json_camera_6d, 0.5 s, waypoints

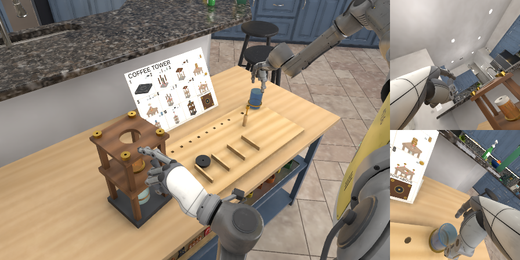R 299 -214 1331, -2 76 64, -27 -62 73, 50, tips 11 5 134, 16 96 135, 7 47 80, -11 44 72. L -101 110 646, -76 8 65, 41 83 38, 0, tips 27 -85 102, 31 -118 131, 5 -44 70, -11 -40 63. Base. Camera 836, 2 -76 -65
{"right": {"position": [0.299, -0.214, 1.331], "rotation": [-0.962, 0.160, -0.222, -0.273, -0.624, 0.732], "gripper": 0.050, "thumb": [0.011, 0.005, 0.134], "index": [0.016, 0.096, 0.135], "middle": [0.007, 0.047, 0.080], "ring": [-0.011, 0.044, 0.072]}, "left": {"position": [-0.101, 0.110, 0.646], "rotation": [0.506, -0.549, 0.665, 0.410, 0.832, 0.375], "gripper": 0.000, "thumb": [0.027, -0.085, 0.102], "index": [0.031, -0.118, 0.131], "middle": [0.005, -0.044, 0.070], "ring": [-0.011, -0.040, 0.063]}, "base": [0.000, 0.000, 0.000]}

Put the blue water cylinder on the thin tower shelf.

{"right": {"position": [0.297, -0.210, 1.333], "rotation": [-0.962, 0.159, -0.222, -0.273, -0.629, 0.728], "gripper": 0.050, "thumb": [0.011, 0.006, 0.134], "index": [0.016, 0.096, 0.135], "middle": [0.007, 0.047, 0.081], "ring": [-0.011, 0.044, 0.071]}, "left": {"position": [-0.102, 0.111, 0.646], "rotation": [0.506, -0.551, 0.664, 0.411, 0.830, 0.377], "gripper": 0.000, "thumb": [0.028, -0.085, 0.102], "index": [0.030, -0.118, 0.132], "middle": [0.006, -0.043, 0.069], "ring": [-0.011, -0.040, 0.064]}, "base": [0.000, 0.000, 0.000]}
